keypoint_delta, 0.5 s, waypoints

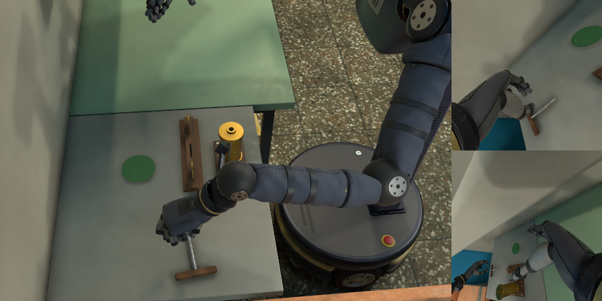R -127 803 1088, 3 29 -96, -92 38 8, 96, tips 15 -12 123, 21 106 124, 4 106 125, -13 107 122, -28 104 102. L -78 974 552, -1 100 -4, 100 1 5, 22, tips 15 -28 124, 24 -65 125, 6 -66 125, -10 -40 66, -22 -39 60. Camera 1057, 1 78 62, 100 -1 0

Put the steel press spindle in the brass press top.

R500500500 L518523467503500516505501501t500500500i500500500m500501500r500499499l500500500
